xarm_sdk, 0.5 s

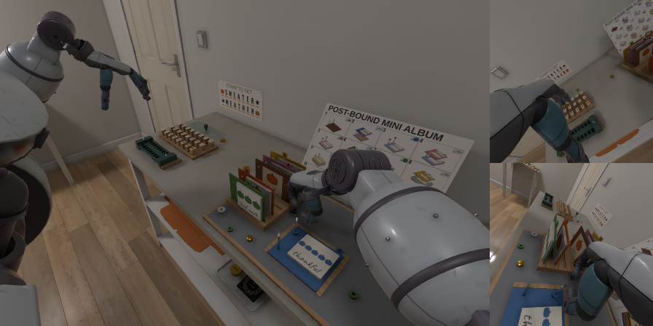R 695 -102 871, 0 5 -100, 37 93 4, 14, tips 24 34 133, 26 82 135, 8 54 93. L 490 527 1084, 0 0 -100, -100 0 0, 119, tips 21 14 152, 30 -130 154, 6 -130 154. Base. Camera 279 -374 1353, 53 65 -55, 76 -65 -3
right.set_servo_cartesian([694.7, -101.7, 871.0, 177.5, -0.9, 158.3])
right.set_gripper_position(99)
right.move_thumb(24.2, 34.1, 133.2)
right.move_index(25.6, 82.5, 135.2)
right.move_middle(8.1, 54.4, 92.9)
left.set_servo_cartesian([490.1, 526.8, 1083.5, -180.0, 0.0, -90.0])
left.set_gripper_position(850)
left.move_thumb(21.4, 13.5, 151.9)
left.move_index(29.9, -129.6, 153.6)
left.move_middle(5.8, -130.1, 154.5)
base.move(0.0, 0.0, 0.0)

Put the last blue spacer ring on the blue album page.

right.set_servo_cartesian([722.9, -95.6, 871.2, 176.8, -2.2, 136.9])
right.set_gripper_position(102)
right.move_thumb(24.2, 34.7, 133.2)
right.move_index(25.6, 83.0, 135.2)
right.move_middle(8.1, 54.5, 93.0)
left.set_servo_cartesian([490.3, 526.7, 1083.2, -180.0, 0.0, -90.0])
base.move(0.0, -0.1, 0.0)
